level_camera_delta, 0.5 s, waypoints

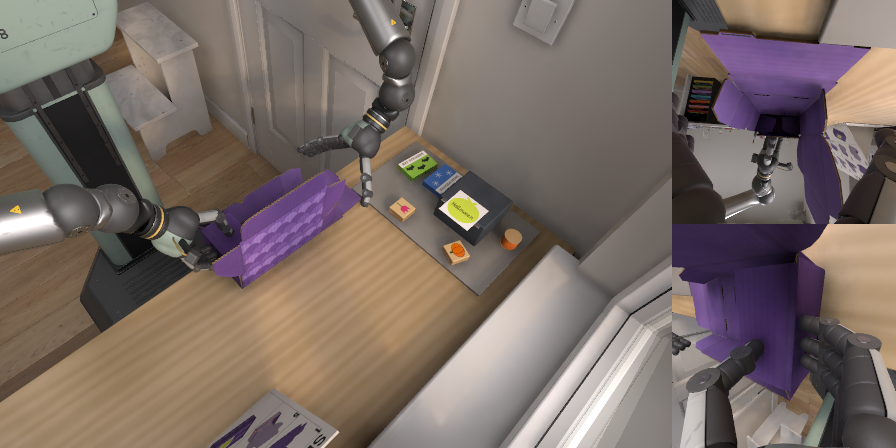R -200 758 457, 52 82 24, -54 54 -65, 37, tips 0 -30 145, 23 24 147, 0 24 146, -23 24 146. L 28 767 641, -57 64 -51, 67 1 -74, 126, tips 0 98 129, 23 -99 131, 0 -98 132, -23 -98 132. Base. Camera 1608, 4 83 56, 100 -5 0

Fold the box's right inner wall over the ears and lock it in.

R501501500500500500498t500502500i500499500m500499501r500499500 L480515484500500499500t500502499i500499500m500498499r500499499 B500500500
